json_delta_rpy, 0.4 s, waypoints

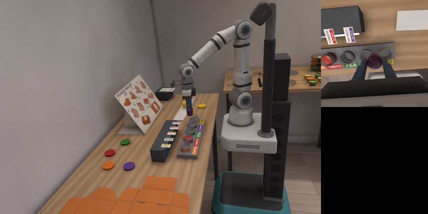R 345 162 143, 1 -1 -100, 2 -100 1, 39. Base. Camera 47 1439 730, 32 -86 -39, -95 -29 -13

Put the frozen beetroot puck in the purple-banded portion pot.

{"arm": {"position": {"x": -15.9, "y": 33.3, "z": -21.7}, "rotation": {"roll": 0.4, "pitch": 0.3, "yaw": 0.0}, "grip": 0.32}}
